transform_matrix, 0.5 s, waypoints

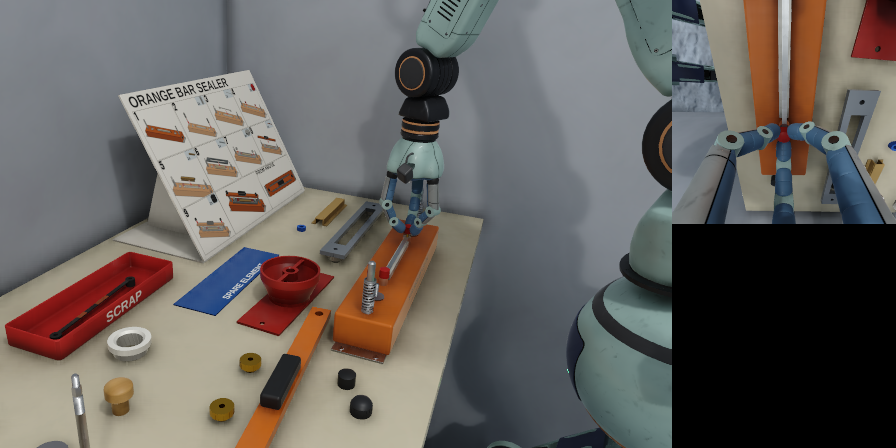R 335 -83 84, -1 0 -100, 94 -34 -1, 10, tips 0 -13 146, 11 6 146, -11 6 146. Base. Camera 51 748 437, 42 -82 -38, -88 -48 7
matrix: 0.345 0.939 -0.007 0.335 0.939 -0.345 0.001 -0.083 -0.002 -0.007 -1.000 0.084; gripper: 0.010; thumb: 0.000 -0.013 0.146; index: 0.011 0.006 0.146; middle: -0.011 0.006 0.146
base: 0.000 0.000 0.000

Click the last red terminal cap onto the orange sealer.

matrix: 0.345 0.938 -0.007 0.335 0.939 -0.345 0.000 -0.083 -0.002 -0.007 -1.000 0.078; gripper: 0.000; thumb: 0.000 0.001 0.139; index: -0.006 -0.005 0.135; middle: 0.007 -0.003 0.135
